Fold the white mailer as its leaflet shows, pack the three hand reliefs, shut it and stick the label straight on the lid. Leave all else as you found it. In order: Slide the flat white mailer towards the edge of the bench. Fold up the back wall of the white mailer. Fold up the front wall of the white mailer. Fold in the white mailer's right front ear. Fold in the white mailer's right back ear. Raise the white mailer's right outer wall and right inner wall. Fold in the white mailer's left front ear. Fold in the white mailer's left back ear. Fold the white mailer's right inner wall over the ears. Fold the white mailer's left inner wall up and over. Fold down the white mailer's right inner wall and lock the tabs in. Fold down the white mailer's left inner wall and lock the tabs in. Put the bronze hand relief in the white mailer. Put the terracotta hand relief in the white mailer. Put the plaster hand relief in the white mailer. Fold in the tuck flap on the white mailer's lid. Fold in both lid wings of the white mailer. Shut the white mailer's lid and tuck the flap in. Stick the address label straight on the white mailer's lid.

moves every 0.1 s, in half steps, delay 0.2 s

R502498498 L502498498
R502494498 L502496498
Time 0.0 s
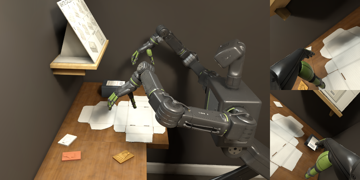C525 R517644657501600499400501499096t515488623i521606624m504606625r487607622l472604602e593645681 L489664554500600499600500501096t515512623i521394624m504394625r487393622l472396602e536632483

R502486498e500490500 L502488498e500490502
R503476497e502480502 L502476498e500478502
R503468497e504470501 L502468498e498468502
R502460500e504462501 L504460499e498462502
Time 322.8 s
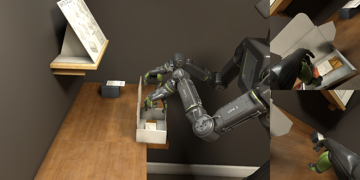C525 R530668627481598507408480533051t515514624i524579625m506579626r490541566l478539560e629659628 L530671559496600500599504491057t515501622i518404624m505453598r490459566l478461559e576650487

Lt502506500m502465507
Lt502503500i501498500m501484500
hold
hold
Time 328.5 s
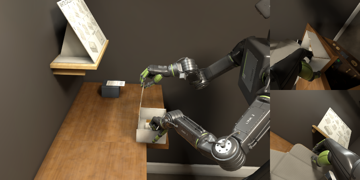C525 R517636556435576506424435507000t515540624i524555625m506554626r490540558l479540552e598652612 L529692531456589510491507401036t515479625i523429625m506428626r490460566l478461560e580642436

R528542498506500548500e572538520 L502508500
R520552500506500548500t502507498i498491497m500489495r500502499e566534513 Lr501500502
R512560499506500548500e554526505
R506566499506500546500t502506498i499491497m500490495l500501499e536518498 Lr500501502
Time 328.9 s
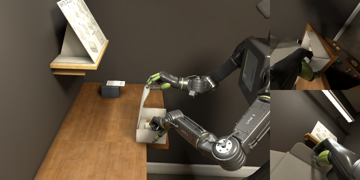C525 R523640556412546508454411505000t515544622i524558626m506557627r490541557l478541551e612659617 L529692531456589511491507401036t515479625i523429625m506428626r490459567l478461560e580642436

R500560498507498542500
R496550499505498536500t501508497i498493498r500501499
R491544498503500532500 Lr500500502
R485540499501500526500
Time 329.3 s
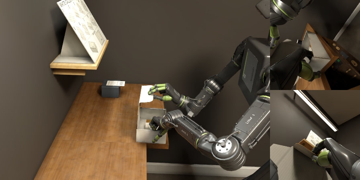C525 R524650556401514509486401501000t515542623i524556626m508556627r490542556l478542551e616662615 L529692531456589510491507401036t515479625i523429625m506428626r490460566l478461560e580642436

R480536500503500522500t502511496i499494498m498492497
R482528500503500514500
R489516498501500504500
R496510499
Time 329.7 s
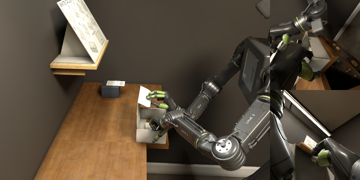C525 R521655556401495509505400500002t515541624i524557626m506557627r490543556l478542550e612663610 L529692531456589510491507401036t515479625i523429625m506428626r490460566l478461560e580642436

hold
Lr500499502
Rt501506498i500497499m500495498
Rt500501500i500499500m500499500 L503506497
R500506498t500498500i500502500m500502500 L503504497
R502504498t500496500i500504500m500504500 L504502499
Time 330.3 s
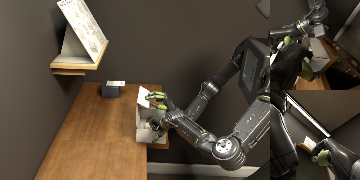C525 R520656556401495509505400500003t515540624i524558626m506558628r490543556l478542550e612663610 L529692531456589510491507401036t515479625i523429625m506428626r490460566l478461560e580642436

R504500499t500489500i500511500m500510499r500499502l500499501 L504496499
R506498501t500483500i500511498m500514498r500498506l501497503 L504490499
R511494502i499514497m500514496r500499504l500498504 L502480500
R518488500m500509496r500497504l501499506 L500468500r500500499
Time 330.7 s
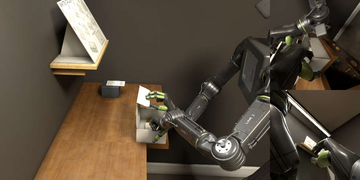C525 R521656555400496509504400500025t514530624i524569626m506570627r490542558l478541552e613663610 L530691531457590510491507401036t515479625i523429625m506428626r490460567l478461560e580641436

R528480504500500498500i499505498m500501499r500499505l500499505 L502460500500498500500
R539474510494500493500i499501500m500496501 L504458499500496498500
R553468530484502483500i500498500m500494501r500501503l500500502 L504454499499490494500
R565460558473504471500i500495501m500494500r500500502 L506452499499480488500
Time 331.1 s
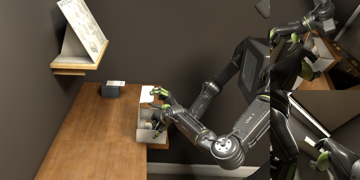C525 R527652556400500509501400502041t514522624i523579624m506577625r490540564l478539558e617663614 L530683531457590509493507401036t515479625i523429625m506428626r490460567l478461560e578639435

R563462575462506465500i501494501l501500501 L503454495503474483500
R546476574453510469500m500499500e551490536 L498456492510468479500
R529492570442520476500e534504505 L492460481523460473500
R519502570428532480500e527522472 L485462468538450467500
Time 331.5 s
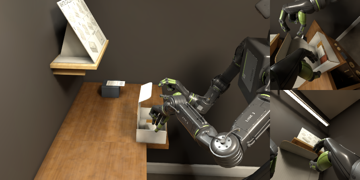C525 R539647571404526509477407529036t514522624i524573625m506571625r490540566l479539559e631661625 L530674530467594505513510401036t515479625i523429625m506428626r490460567l478461560e577637435

R516510566423538482500m500501500e519530453 L479464457547442463500
R514514567422538480500e510528453 L476466452555436460500
R509516563438526478500e507514476 L476474454555436460500
R505516562458508476500e511494514 L475482458551438463500
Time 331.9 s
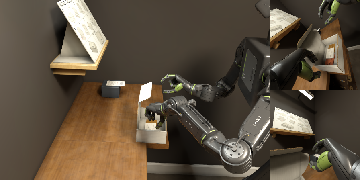C525 R543650586413548511478442578036t514522624i524572625m506572625r490540566l479539559e635666618 L526666522487595529557531424036t515479625i523429625m506428626r490460567l478461560e586640427

R489516562472488475500e516470558 L470486463547442463500
R468516562477468478500e520442594 L466488466544444464500
R449516558476452483500 L463492471540446467500
R435516552472442485500 L464496473538452469500
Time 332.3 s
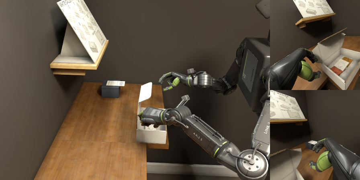C525 R540654598424564491463468587036t514522624i524572625m506572625r490540566l479539559e639660629 L520662514492581558591530471036t515479625i523429625m506428626r490460567l478461560e596647425

R432510547473442487500 L466496476533458475500
R450502535480458492500 L476498483523470483500
R470500521487474497500 L486498491512484489500
R478502511489480498500e485454528 L492498493509490494500
